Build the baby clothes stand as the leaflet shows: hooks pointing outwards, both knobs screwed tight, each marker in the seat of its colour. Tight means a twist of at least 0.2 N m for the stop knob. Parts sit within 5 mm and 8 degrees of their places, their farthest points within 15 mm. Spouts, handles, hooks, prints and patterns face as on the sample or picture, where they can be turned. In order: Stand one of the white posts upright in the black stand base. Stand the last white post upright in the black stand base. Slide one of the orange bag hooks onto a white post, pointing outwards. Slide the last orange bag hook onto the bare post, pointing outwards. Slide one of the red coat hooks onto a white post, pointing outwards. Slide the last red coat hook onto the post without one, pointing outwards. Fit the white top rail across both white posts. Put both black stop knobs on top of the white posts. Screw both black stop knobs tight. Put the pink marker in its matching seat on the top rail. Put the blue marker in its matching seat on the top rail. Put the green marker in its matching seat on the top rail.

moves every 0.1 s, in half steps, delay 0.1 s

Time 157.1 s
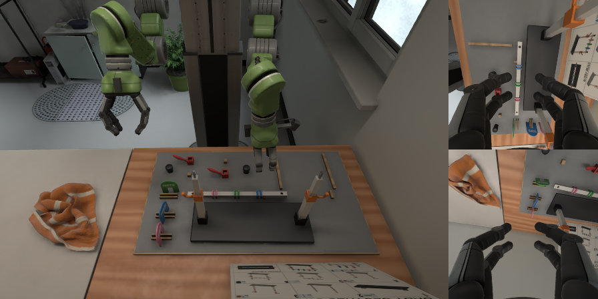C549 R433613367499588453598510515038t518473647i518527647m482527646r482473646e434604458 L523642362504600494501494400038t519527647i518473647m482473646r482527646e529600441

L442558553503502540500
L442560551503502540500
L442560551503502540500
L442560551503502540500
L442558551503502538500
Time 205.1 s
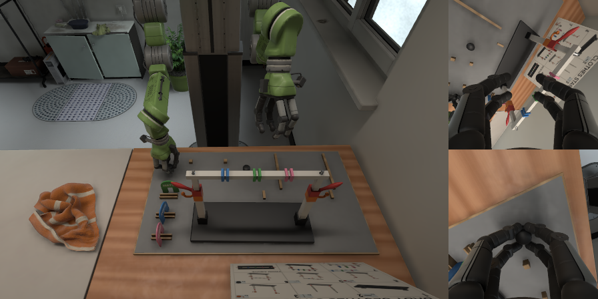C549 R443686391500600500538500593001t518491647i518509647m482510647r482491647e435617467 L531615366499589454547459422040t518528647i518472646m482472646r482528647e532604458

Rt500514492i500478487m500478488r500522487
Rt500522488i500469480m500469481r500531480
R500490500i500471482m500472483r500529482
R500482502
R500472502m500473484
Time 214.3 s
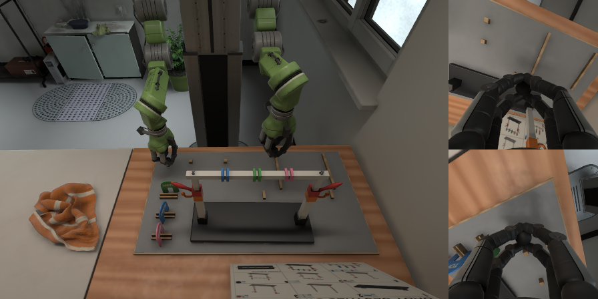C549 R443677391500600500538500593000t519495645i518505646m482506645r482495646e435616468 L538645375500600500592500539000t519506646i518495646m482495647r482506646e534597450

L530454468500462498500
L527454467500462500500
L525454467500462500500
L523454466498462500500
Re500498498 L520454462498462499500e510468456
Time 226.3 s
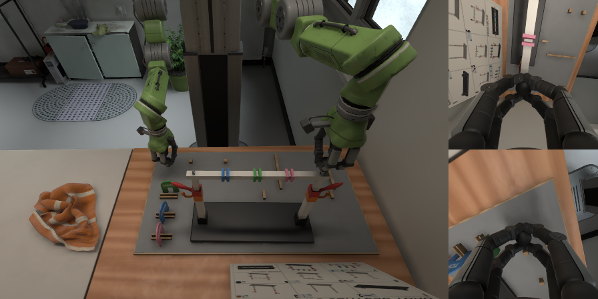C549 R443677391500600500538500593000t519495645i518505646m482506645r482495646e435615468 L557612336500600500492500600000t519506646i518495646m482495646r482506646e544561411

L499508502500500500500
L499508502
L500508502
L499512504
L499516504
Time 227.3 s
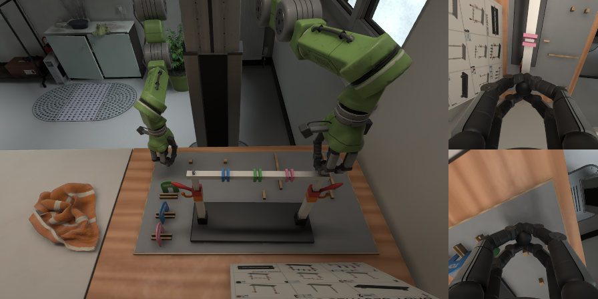C549 R443677391500600500538500593000t519495645i518505646m482506645r482495646e435615468 L557614335500600499492501600000t519506646i518495646m482495646r482506646e544562411

L499492506
L499484504
L499478504
L499478506
L499480506
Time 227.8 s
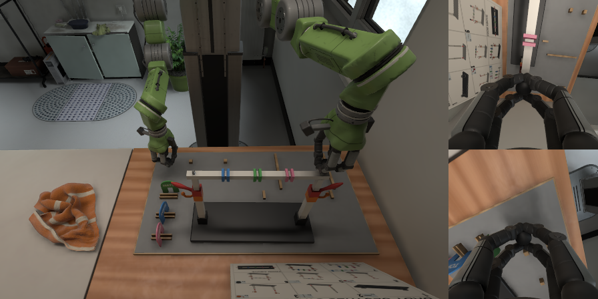C549 R443677390500600500538500593000t519495645i518505646m482506645r482495646e435615468 L557611335500600500492500600000t519506646i518495646m482495646r482506646e544560411

hold
hold
L499500502
hold
hold
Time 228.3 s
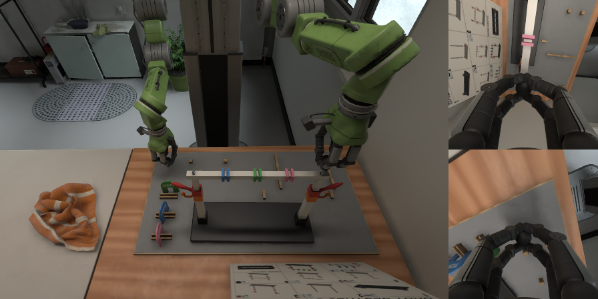C549 R443677391500600500538500593000t519495645i518505646m482506645r482495646e435615468 L557610336500600500492500600000t519506646i518495646m482495646r482506646e544559411

hold
hold
hold
L499504504
L501510504
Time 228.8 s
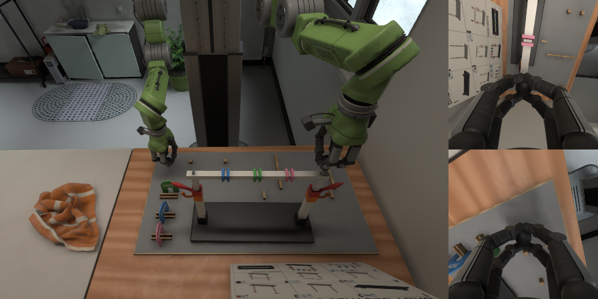C549 R443677391500600500538500593000t519495645i518505646m482506645r482495646e435615468 L557610336500600500492500600000t519506646i518495646m482495646r482506646e544560411

L501514504
L501514504
L501512504
L500508502
L499506502
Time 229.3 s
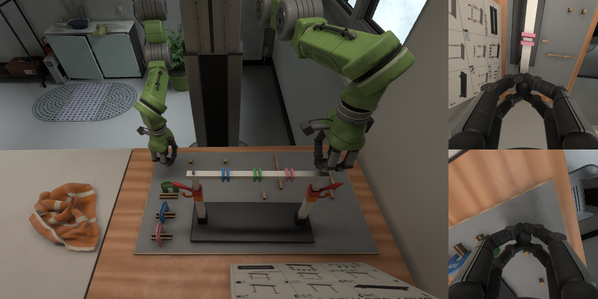C549 R443677391500600500538500593000t519495645i518505646m482506645r482495646e435615468 L558613336500600500492500600000t519506646i518495646m482495646r482506646e544562411

L499508502
L499512504
L499516504
hold
hold
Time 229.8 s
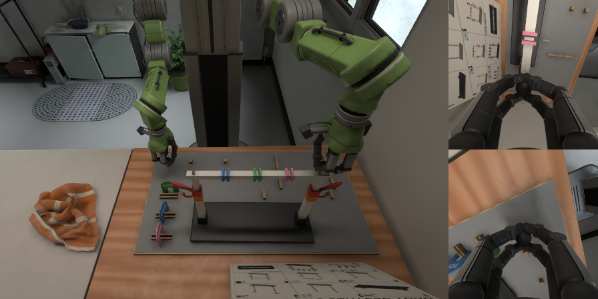C549 R443677391500600500538500593000t519495645i518505646m482506645r482495646e435615468 L558615336500600500492500600000t519506646i518495646m482495646r482506646e544563412

hold
R501476498
R506452490500498500500
R517432475500488500500
R528426461500480500500
R536420444500476500500
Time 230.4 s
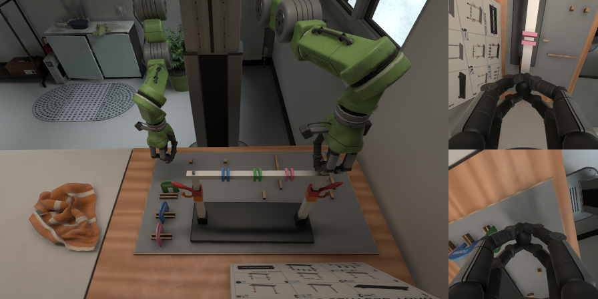C549 R446665386500600499531501595000t519495645i518505646m482506645r482495646e436612462 L558615336500600500492500600000t519506646i518495646m482495646r482506646e544563412

R541420437502474500500
R542420435502472500500
R543420437500472500500
R543420437500474498500
R543418437500474498500
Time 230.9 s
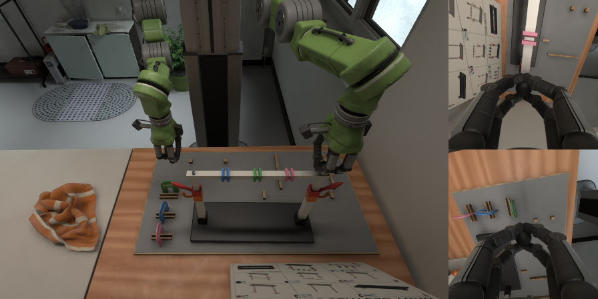C549 R457645369500600500508500600000t519495645i518505646m482506645r482495646e441602443 L558615336500600500492500600000t519506646i518495646m482495646r482506646e544563412

R543418437500476500500
R543418437498478500500
R543418437
R541418437
R541418437500500500500
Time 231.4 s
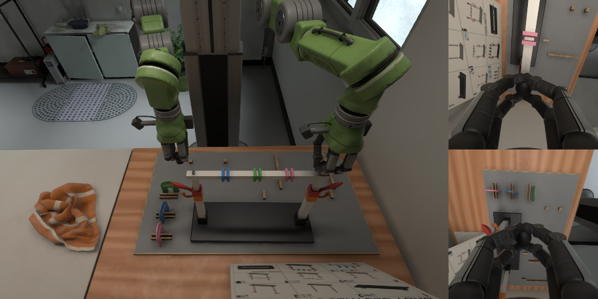C549 R468624353500600500494500600000t519495645i518505646m482506645r482495646e449585424 L558615336500600500492500600000t519506646i518495646m482495646r482506646e544563412

R541422439
R535430449
R529442456498500499500
R523460466
R518478473
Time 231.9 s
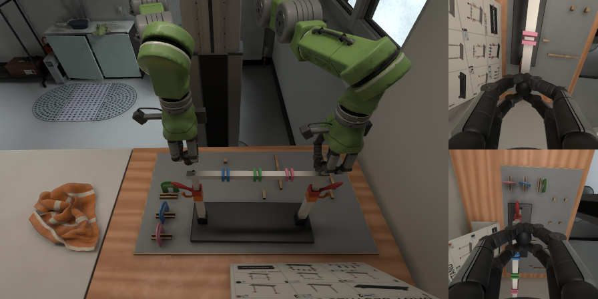C549 R477608339500600500493500600000t519495645i518505646m482506645r482495646e455567410 L558615336500600500492500600000t519506646i518495646m482495646r482506646e544563412

R511500485
R503514495
hold
L497504505
R499498502
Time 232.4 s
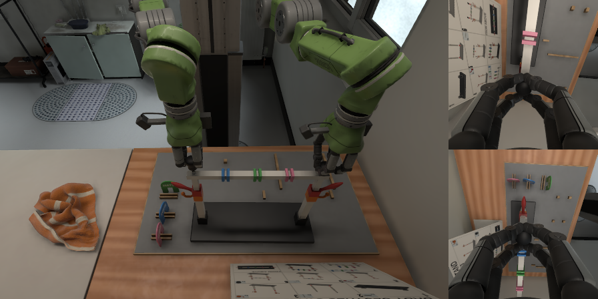C549 R479610337500600500493500600000t519495645i518505646m482506645r482495646e456566409 L558615336500600500492500600000t519506646i518495646m482495646r482506646e544563412

hold
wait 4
R495498505
hold
hold
hold
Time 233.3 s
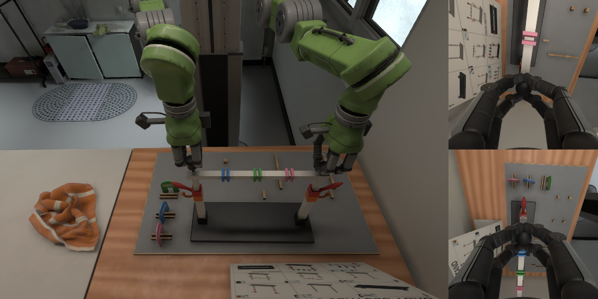C549 R479610337500600500493500600000t519495645i518505646m482506645r482495646e456566409 L558615336500600500492500600000t519506646i518495646m482495646r482506646e544563412

R499506502
R499512502
R499514502500498502500
R497512503
R497512505
R497510505
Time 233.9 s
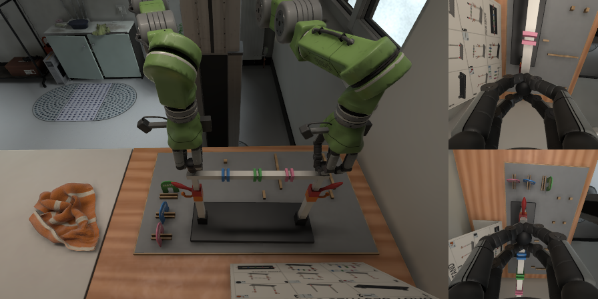C549 R478613337499600500492500600000t519495645i518505646m482506645r482495646e456568409 L558615336500600500492500600000t519506646i518495646m482495646r482506646e544563412

R499510504
R499510502
R499514502
R497518503502500500500
R497518503
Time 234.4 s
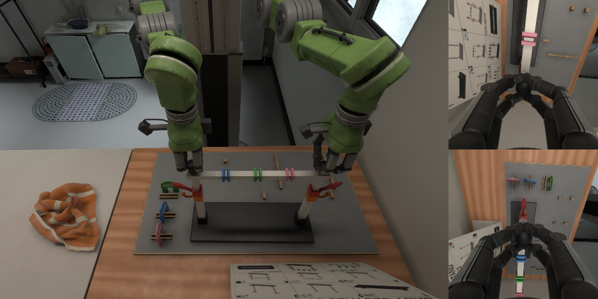C549 R479614337500600499492501600000t519495645i518505646m482506645r482495646e456569409 L558615336500600500492500600000t519506646i518495646m482495646r482506646e544563412

R497518505
hold
hold
R497506503
R497494503
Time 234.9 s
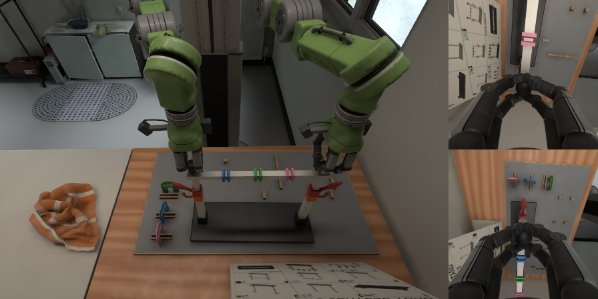C549 R479614337500600499492501600000t519495645i518505646m482506645r482495645e456568409 L558615336500600500492500600000t519506646i518495646m482495646r482506646e544563412

R497486503
R499480502
R499478504
R499480506
hold
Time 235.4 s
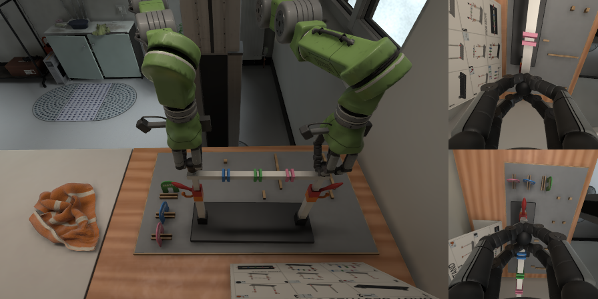C549 R478610337500600500492500600000t519495645i518505646m482506645r482495646e456566409 L558615336500600500492500600000t519506646i518495646m482495646r482506646e544563412

hold
hold
hold
hold
hold
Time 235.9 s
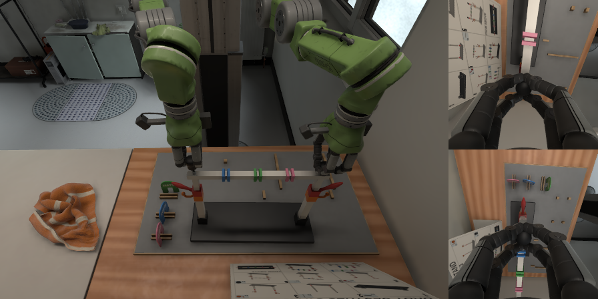C549 R479610337500600500492500600000t519495645i518505646m482506645r482495646e456566409 L558615336500600500492500600000t519506646i518495646m482495646r482506646e544563412

R499504502
R499510502
R500512500498502499500
R500512500
R499512502
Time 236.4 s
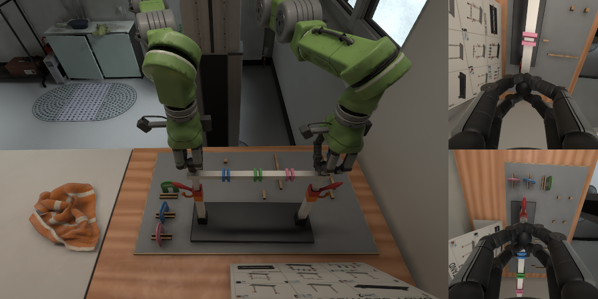C549 R479612336500600500493500600000t519495645i518505646m482506645r482495646e456567409 L558615336500600500492500600000t519506646i518495646m482495646r482506646e544563412

R499510502
R499510502
R499508502
R497510505
R497510505
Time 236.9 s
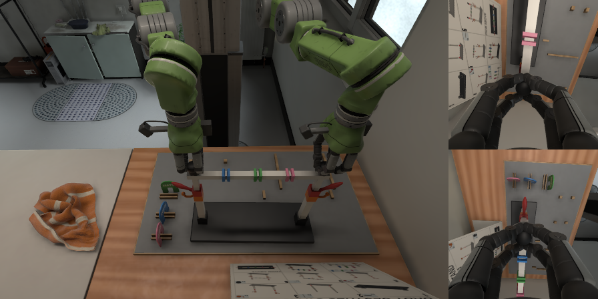C549 R479615336500600499493501600000t519495645i518505646m482506645r482495646e456569409 L558615336500600500492500600000t519506646i518495646m482495646r482506646e544563412

R499508502
hold
hold
hold
R497506503502544500500t500526483i500462471m500463473r500538472 L499504502500544500500t499472482i500539470m500540469r500460469
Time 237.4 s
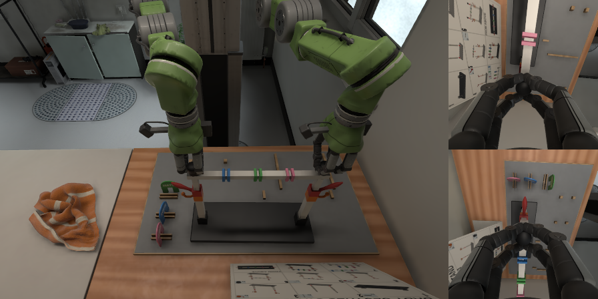C549 R479615336500600499493501600000t519495645i518505646m482506645r482495646e456569409 L558615336500600500492500600000t519506646i518495646m482495646r482506646e544563412

R497506505502590500500t500529480i500458467m500460469r500541467 L499504502500588500500t499470480i500542466m500543465r500457465e501520494
R497506505500612500500i500458466m500459468r500541466 L499504502500612500500t499470479i500543465m500543464r500456464
R499506504500614500500t499529480 L499504502502614500500m500543464
R499506502500616500500 L497504505502616500500
R497506503502616500500 L497504505500616500500
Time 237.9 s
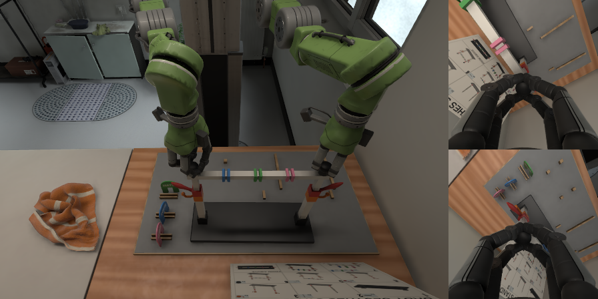C549 R479615336500600499573501568000t519496645i518505646m482505645r482495645e456565410 L558615336500600500572500569000t519504645i518495646m482496646r482505646e544567411

R497506503502616500500 L499504502500616502500
R497506503500616500500 L499504502502614500500
R499506502500616500500 L499504502500614500500
R497506505500616500500 L497504503500616500500
R497506505502616500500 L499504502500616500500
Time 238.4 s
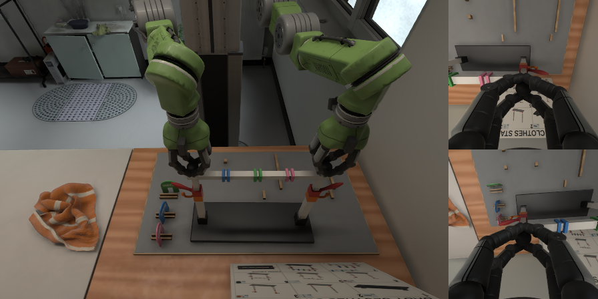C549 R479615336500600500597500474000t519496645i518505646m482505645r482495645e456559410 L558615336499600500597501477000t519504645i518495646m482496646r482505646e545571410

R497506505502616500500 L499504504500616500500
R497506503500616500500 L499504504500616500500
R497506503500614500500 L499504502500614500500
R497506503500614500500 L497504503500614500500
R497506503500616500500e499484496 L497504503500616500500e500524490
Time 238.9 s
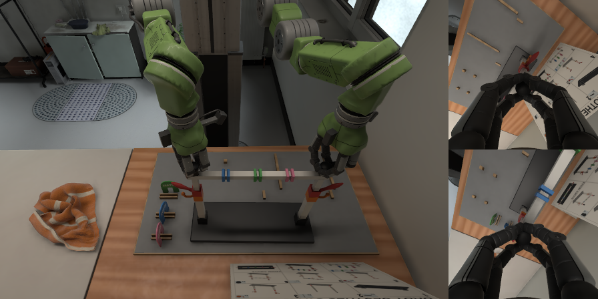C549 R479615336500600500531500405000t519496645i518505646m482505645r482495645e455553410 L558615336499600500533500406000t519504645i518495646m482496646r482505646e545574409

R499506502500616500500 L497504503500616498500
R499506504502616500500 L499504502500608500500r500457465
R497506505502616500500 L499504504500572500500t499480487i500532477m500532477r500467477
R497506505502616501500 L499504504500532500500t499498497i500508494m500508494r500491494
R497506505500616502500 L497504505502500500500t499512501i500489500m500488500r500511500
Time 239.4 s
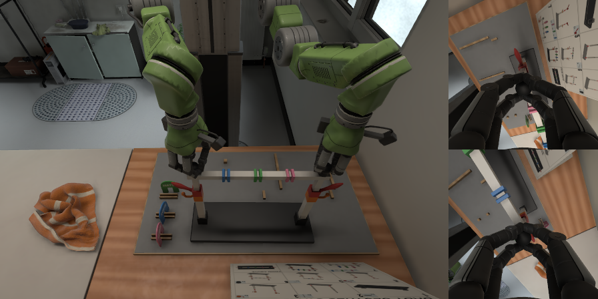C549 R479615336501600500436501423000t519496645i518505646m482505645r482495645e455552410 L558616336500600500462500407000t519506645i518495646m482495646r482506646e545578408

R497506505500616500500 L497504505502478500500t499513501i500487501m500486500r500513500
R497506505500616500500 L497502503500442500500t499513502i500485502m500486501r500514501
R497506505502608500500t499528480m500460469r500541467 L497502503500408500500t500510502i500491502m500492501r500512502
R497506505502572500500t499520487i500469478m500470480r500531478 L499500502500388500500i500497501m500497501r500509502
R497506503500532500500t499501497i500492494m500493495r500507494 L499498502500384500500t500500501r500501501
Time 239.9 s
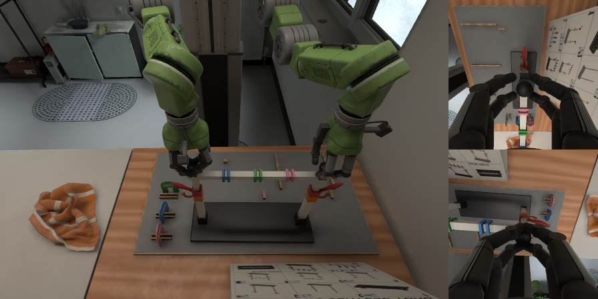C549 R479616336501600500400501502000t519496645i518505646m482505645r482495645e455552411 L558616336499600500518500402025t518522647i518480647m482481646r482522647e545576409

R497506505500500500500t499487501i500511500m500511501r500489500 L499496504502384500500t500497500i500501500m500501500r500497500
R497506505500478500500t500487502i500514501m500513502r500486501e501502496 L497496505502384500500m500501500e500488498
R497504505500442500500t500488503i500515503m500514503r500486503 L497498503500384498500
R497502505500408500500i500512503m500512503r500490502 L497498503500386498500
R497502505500390500500t500499501r500497501 L497498503500386500500
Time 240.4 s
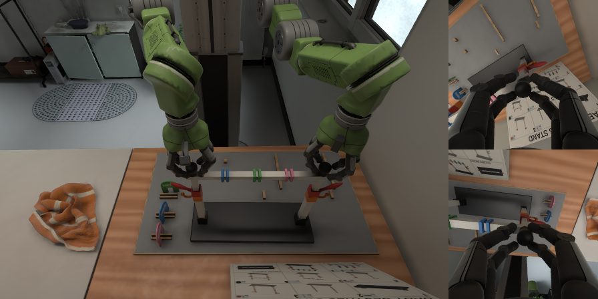C549 R479617336501600500405501469022t519481647i518519647m482519647r482481647e455553411 L558616336500600500593500464022t518519647i518481647m482481647r482519647e545573410

R497498503500388500500t500501500i500501500m500501500r500501500 L497498505500386500500
R497500505500386500500t500501500i500498500m500498500 L499496504500384500500
R499498504500386500500e501508494 L499496504500384500500e499484496
R499498504500386500500 L499498502500384500500
R499496502500388500500 L497498503500384500500
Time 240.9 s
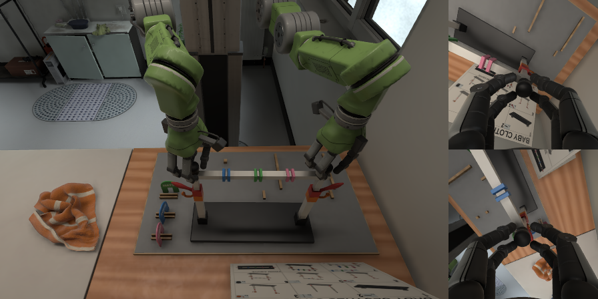C549 R479616336500600501475501403022t519482647i518519647m482519647r482481647e455557410 L558616336500600500579500561022t518519647i518481647m482481647r482519647e545569411

R497500505500388500500 L497498503500386500500
R497500505500386500500 L497498505500386500500
R497500505500386498500e501508496 L499498504500384500500e500482498
R499496504500388498500 L499498504500384500500
R497498503500388500500 L499498502500384500500
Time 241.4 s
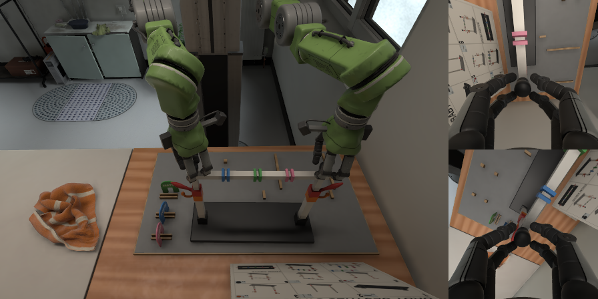C549 R479616336500600500568500426021t519482647i518519647m482519647r482481647e455560410 L558616336500600500490500599022t518519647i518481647m482481647r482519647e544564412

R497500505500386500500e503506493 L497498503500386500500e499488496
R497498503500386500500e499498496 L497498503500386500500e499494494
R499498502500388500500e499494496 L497498505500392500500e501504494
R499498504500388500500 L499498504500430500500
R497500505500386500500 L499498504500472500500
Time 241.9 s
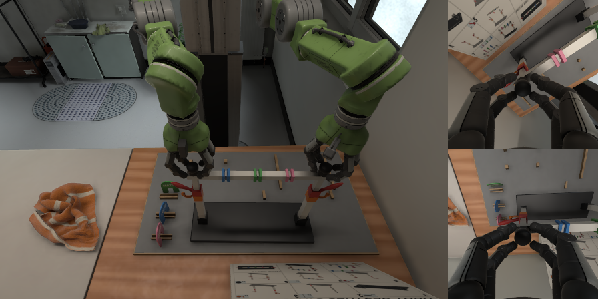C549 R479617336500600500599500517021t519482647i518519647m482519647r482481647e456562410 L558616336499600500416499554022t518519647i518481647m482481647r482519647e544563412

R497498505500386500500
R497498505500386500500
R499498504500388500500
R499498502500388498500
R497498503500386498500
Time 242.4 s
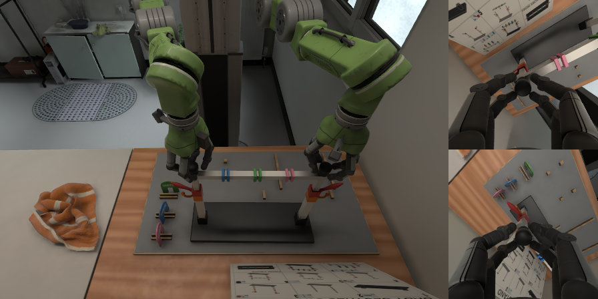C549 R479616336500600500539500592021t519482647i518519647m482519647r482481647e456566410 L558616336499600500415499552022t518519647i518481647m482481647r482519647e544562412

R497498503500386500500
R497498505498388500500
R499498504500388500500
R497500505500386500500
R497498505500394500500
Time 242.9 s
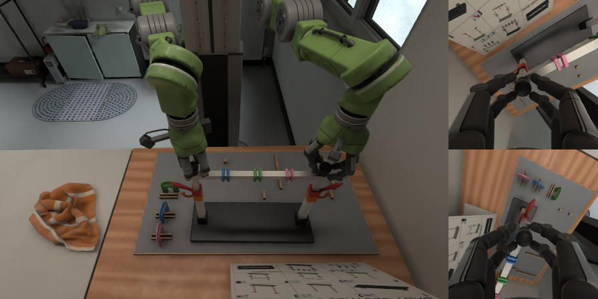C549 R479616336500600500444500583021t519482647i518519647m482519647r482481647e456569409 L558616336499600500415499552022t518519647i518481647m482481647r482519647e544562412

R497498505500432498500
R499498502500472498500
hold
hold
R497498505
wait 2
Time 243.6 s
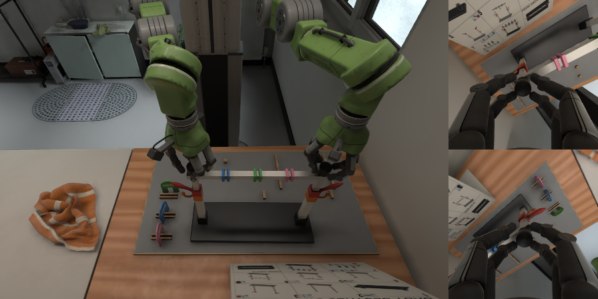C549 R479617336501600500421501562021t519482647i518519647m482519647r482481647e456570409 L558616336499600500415499552022t518519647i518481647m482481647r482519647e544562412

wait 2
R497494507500502500500t500504500i500496500m500496500r500503500 L497496503t500497500i500504500m500503500r500497500
R498490509500502502500t500506500i500494500m500494500r500505500 L496494501501500498500t500494500i500506500m500505500r500495500
Rt500506500i500494500m500494500r500505500 Li500506500m500505500r500495500
R497496505500498500500t500506500i500494500m500494500r500505500 L497496503500498500500t500494500i500506500m500505500r500494500
Rt500506500i500494500m500494500r500505500 Lt500494500i500506500m500505500r500494500
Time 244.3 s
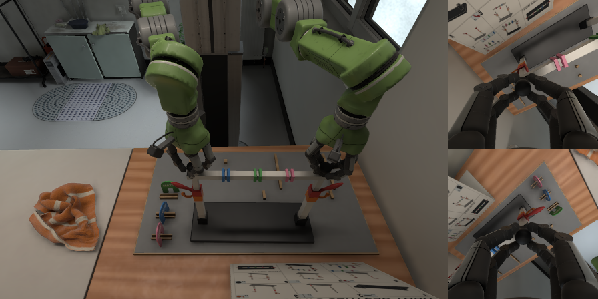C549 R479615337500600500422500562009t519489647i518513647m482513647r482486647e456570409 L558616336500600501415500552009t518512647i518487647m482486647r482514647e544562411

R497498505500506500500t500506500i500493500m500494500r500505500 L499498504500506500500t500494500i500506500m500505500r500494500
R497498505500544500500t500501499i500498499m500493499r500506500 L499498504500546498500t500494500i500506500m500506500r500494500
R497498505500586500500r500506500 L497498503500588500500t500494497i500510496m500510496r500491496
R497498505500610500500t500510496i500488495m500488495r500510496 L497498503500610500500t500480489i500529483m500528484r500471484
R497498505500614500500t500523489i500471484m500472483r500526484 L499498504498616500500t500470480i500543468m500541470r500458469
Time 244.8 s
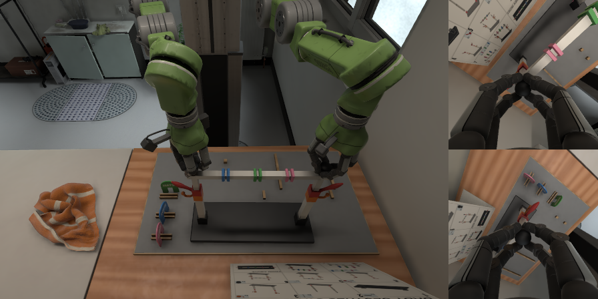C549 R479615337500600500460500592001t519491647i518509647m482508647r482492647e456568410 L558616336500600501450499587000t519505646i518493647m482493646r482507646e544564411

R497498503500614500500t500532480i500458469m500459468r500539469 L497496505498616500500t499469478i500545464m500542466r500457465e501524496
R497498505500614500500t499532477i500457465m500457464r500541466 L497496505500616500500i500544464m500541467r500459466
R499496504500614500500t499531478i500458466m500459466r500540468 L497496503500618500500m500540468r500459467
R497496505500614500500 L497496503500618500500
R497496505500614500500t499530479 L499494504500616500500
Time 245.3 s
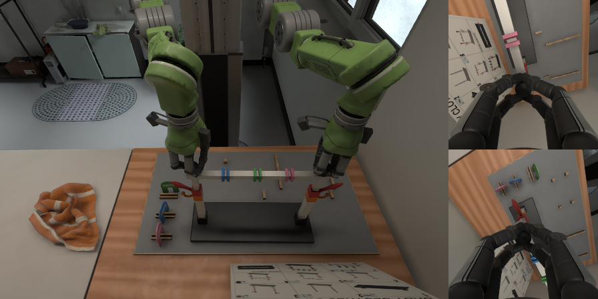C549 R479616337500600500556500583000t519496645i518506646m482504645r482495645e455564410 L558616336500600500549500587000t519503645i518494646m482495645r482505645e544569411

R497496505500614500500 L497494505500616500500
R499496502500614500500 L497496505498616500500
R497496503500614500500 L497496505498618500500
R497496505500614500500 L499496504500618500500
R497496505500614500500 L497496505500616500500
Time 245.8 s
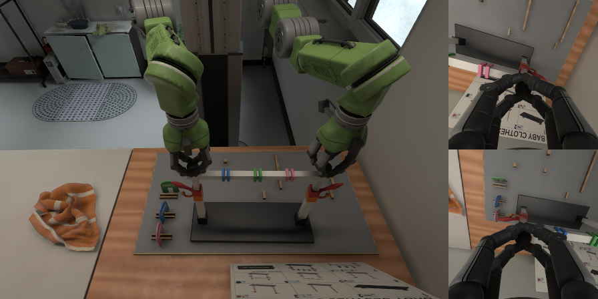C549 R479616337500600501600500497000t519496645i518506646m482504645r482495645e455557411 L558616336499600500600501503000t519503645i518494646m482495645r482505645e545573410

R497496505500614500500 L497494503500616500500
R497496505500614500500 L497494505500618500500
R497496505498616500500e501480496 L497494505498618500500e501520487
R497496505500616500500 L497496505498616500500
R497496505500614500500 L497494505498616500500
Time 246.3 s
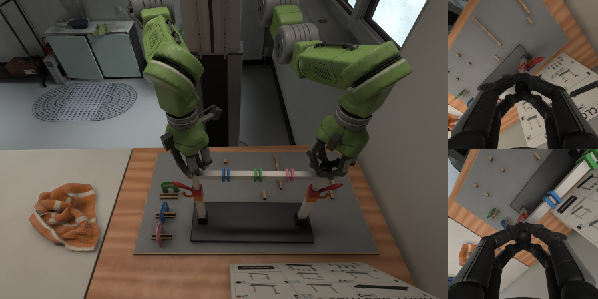C549 R479616337501600501550500414000t519496645i518506646m482504645r482495645e455552411 L558616336499600500554501416000t519503645i518494646m482495645r482505645e545577408

R497496505500614500500 L497494505500616500500
R497496505500614502500 L497496505500616500500
R497496505500606502500 L497494505498610500500
R497496505498570500500 L497494505498572500500
Re501566494 Le501496496
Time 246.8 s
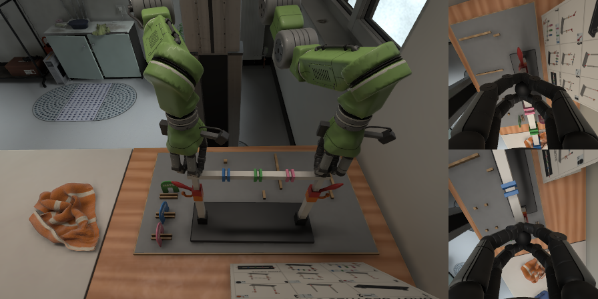C549 R479616337500600500464500407000t519496645i518506646m482504645r482495645e455552411 L558616335499600501467500406000t519503645i518494646m482495645r482505645e545579408

L497494507500504500500t499473481i500541468m500537471r500461470
Lt499478487i500535477m500531480r500468479
Lt499479488i500534478m500530481r500469480
R497496505 Lt499479487m500530480
L497496505
Rt499526482i500462471m500463472r500536473 Lt499482489i500530481m500527483r500472483
Rt499511492i500479487m500481487r500519488 L497496505500504500500t499494495i500515491m500512492r500487492
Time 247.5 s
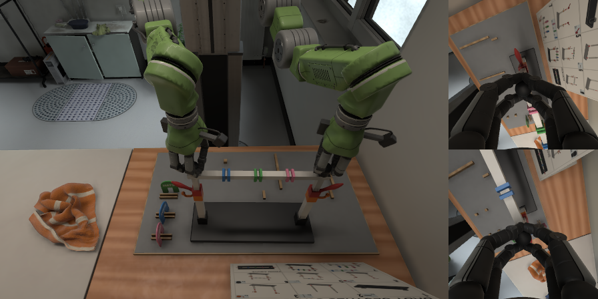C549 R479616337500600500463500407000t519496645i518506646m482504645r482495645e455561411 L558616335499600501465501406000t520504645i518493646m482495645r482506646e545578408

Rt499492500i500503499m500505499r500496499 L497496505500498500500t499509500i500495498m500494499r500506499
Rt499486501i500513501m500514501r500487501 L497496505500488500500t499514501i500488500m500487501r500513501
Ri500514502r500487502 L497494505500462500500t499514502i500487501m500485502r500513502
Rt499489502i500515502m500512502r500488502 L497494507500426500500t499513502i500489502r500512502
Ri500505501m500505501r500493501 L497498507500400500500t499505501i500496501m500496501r500506501
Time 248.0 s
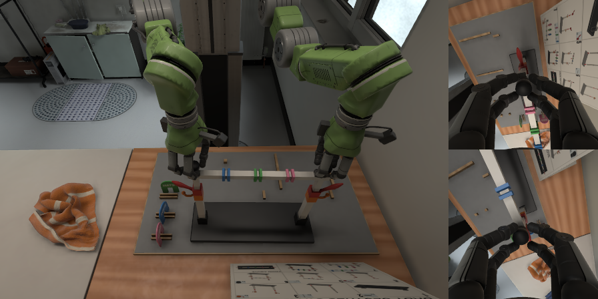C549 R479616337500600500463500407020t518482646i518518647m482517646r482482647e455561411 L558616336499600501490501400022t518519647i518482646m482481646r482519647e545577408

Rt500499500m500501500r500499500 L497498505500392500500t500499500r500501500
R497500503502502500500t500501500i500498500 L497498503500390500500i500501500m500501500r500498500
R497500503502504500500r500502500 L497498503502390500500
R497498503500498500500t500501500 L497498505502392500500
R499498504498488500500 L497498505500392498500
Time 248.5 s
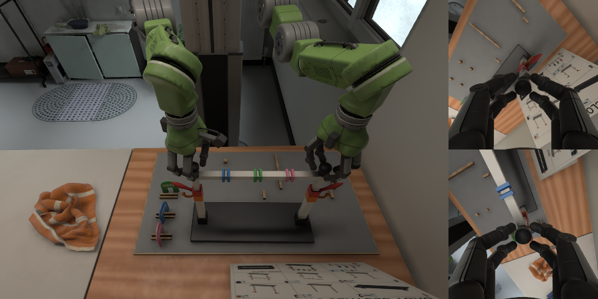C549 R479616337500600501462501407022t518481647i518519647m482519646r482481647e455560411 L558616336499600501576501435022t518519647i518481647m482481647r482519647e545574409

R499498504500460500500 L497498505500390498500
R497498507500422500500 L497496505500390500500
R497496505500396498500 L499496504500390500500
R497500505500386498500 L499498502500392500500
R497498503500384500500 L499498502500392500500
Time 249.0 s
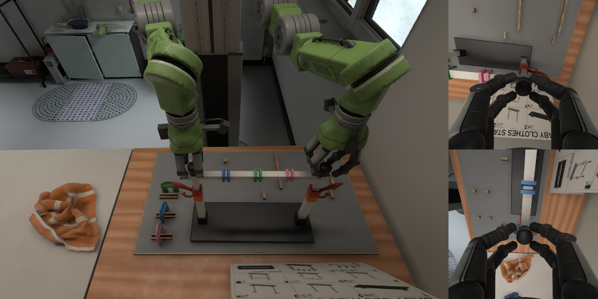C549 R479616337501600500528500404021t518481647i518519647m482519646r482481647e455563411 L558616336499600500597501526022t518519647i518481647m482481647r482519647e544570411

R499498502500384500500 L497498503500390500500
R499498502500384500500 L497496505500390500500
R499498504500384500500 L497496505500390500500
R499498504500384500500 L499496504500392500500
R497498505500386500500 L499498502500392500500
